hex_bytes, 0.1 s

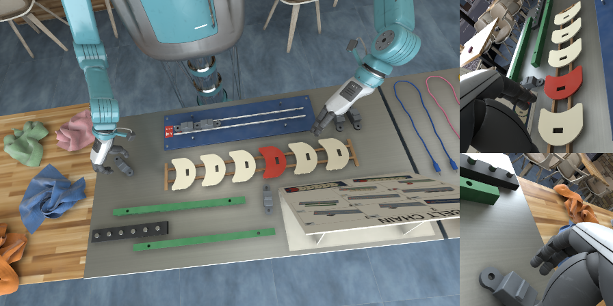R -464 688 252, 0 100 0, -69 0 -72, 58, tips 15 10 124, 21 83 125, 4 83 125. L 231 582 330, 0 100 0, 74 1 67, 96, tips 15 12 123, 21 -106 124, 4 -106 125. Base. Camera 736, -9 93 37, 100 10 0

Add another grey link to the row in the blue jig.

8037F9851800800800A4B8018108018007E48018007E7801800800800800800800000800800800800800800800800800800800800
